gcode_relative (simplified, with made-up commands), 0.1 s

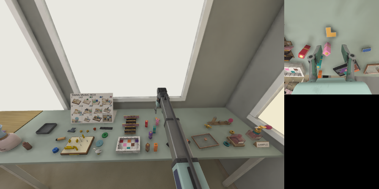R 708 476 120, 0 0 -100, 65 -76 0, 57. Base. Camera 30 220 740, 71 48 -51, 56 -83 0

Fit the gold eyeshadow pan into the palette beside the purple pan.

G91 G1 X0.6 Y0.6 Z-15.0 A0.0 B0.1 C0.1 S56.7
